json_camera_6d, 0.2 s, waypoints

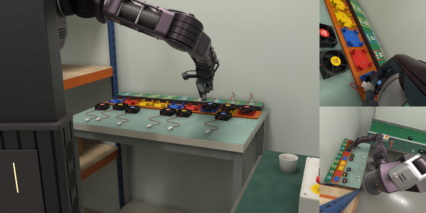R 167 -23 1318, 17 93 32, -7 -31 95, 4, tips 14 26 91, 16 47 92, 5 37 55, -9 35 49, -18 35 45. Base. Camera 379, -3 -97 -25
{"arm": {"position": [0.167, -0.023, 1.318], "rotation": [-0.983, 0.184, -0.009, -0.066, -0.309, 0.949], "gripper": 0.004, "thumb": [0.014, 0.026, 0.091], "index": [0.016, 0.047, 0.092], "middle": [0.005, 0.037, 0.055], "ring": [-0.009, 0.035, 0.049], "little": [-0.018, 0.035, 0.045]}, "base": [0.000, 0.000, 0.000]}

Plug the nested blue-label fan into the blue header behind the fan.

{"arm": {"position": [0.185, -0.031, 1.341], "rotation": [-0.961, 0.239, 0.142, 0.057, -0.330, 0.942], "gripper": 0.000, "thumb": [0.015, 0.031, 0.088], "index": [0.017, 0.040, 0.088], "middle": [0.005, 0.038, 0.054], "ring": [-0.009, 0.036, 0.048], "little": [-0.018, 0.035, 0.044]}, "base": [0.000, 0.000, 0.000]}
